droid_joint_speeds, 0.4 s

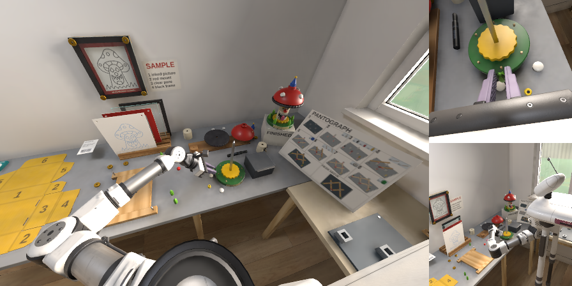R joints -63 77 99 115 74 54 47, 671 -133 831, 0 -70 -71, -100 1 0, 16. Torso joints 618. Base. Head -16 43. Camera 250 -23 1416, 71 -20 -68, -27 -96 0

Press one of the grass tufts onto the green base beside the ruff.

[0.15, 0.01, 0.03, -0.02, 0.09, -0.08, -0.15, 1.00, 0.000, 0.000, 0.000, 0.000, 0.00, 0.00]
